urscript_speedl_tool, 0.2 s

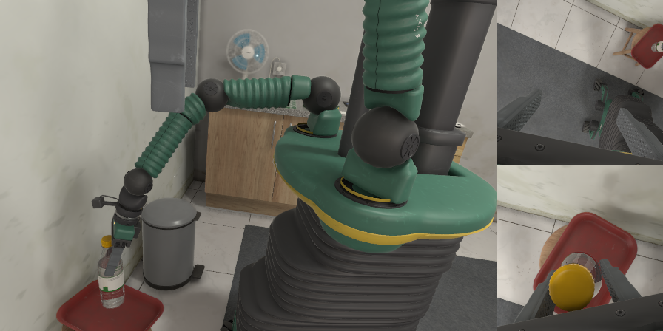R -329 639 755, -30 95 -11, -36 0 93, 59. L -62 51 314, 0 100 0, -8 0 100, 110. Base. Camera 1162, 4 37 93, 100 -10 0

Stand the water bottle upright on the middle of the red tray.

speedl(in_tool([-0.031, 0.003, 0.109, -0.01, 0.02, 0.00]), a=5) # right
rq_move(125) # right
speedl(in_tool([0.000, 0.000, 0.000, 0.00, 0.00, 0.00]), a=5) # left
rq_move(0) # left
set_base([0.000, 0.000, 0.00])
